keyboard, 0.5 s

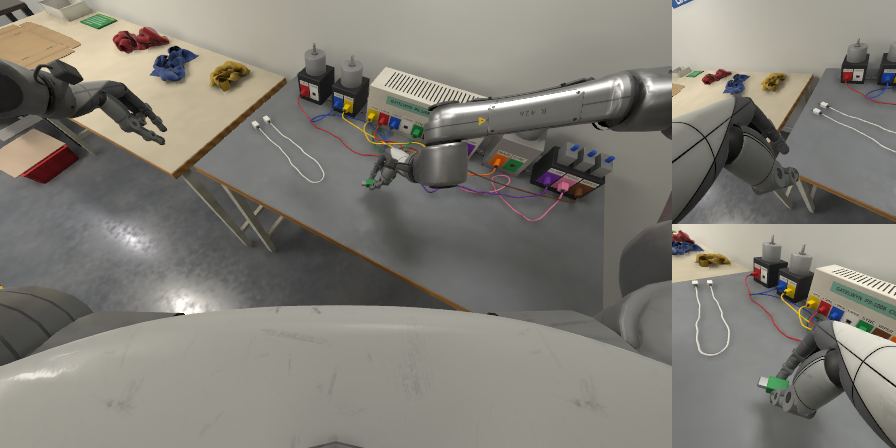R 104 496 399, -42 91 1, 6 2 100, 5, tips 16 34 134, 18 61 135, 7 49 68, -11 47 60. L -390 341 409, 33 94 9, 26 0 -97, 11, tips 15 -31 135, 17 -70 136, 7 -47 81, -11 -43 72. Base. Head 0 62. Camera 1390, 0 88 47, 100 0 0

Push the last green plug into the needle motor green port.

R> d13 s1 e37 x5
